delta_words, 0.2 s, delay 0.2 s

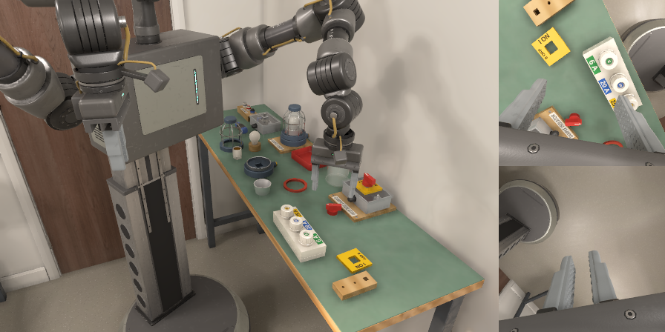R -217 295 540, 0 100 0, 12 0 -99, 17. L 197 517 778, 0 100 0, -92 0 38, 78. Base. Camera 1585, -1 50 87, 100 2 0

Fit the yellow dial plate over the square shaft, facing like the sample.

R left 1 tipaway 0 L right 22 down 28 near 9 ccw 12 B500500500
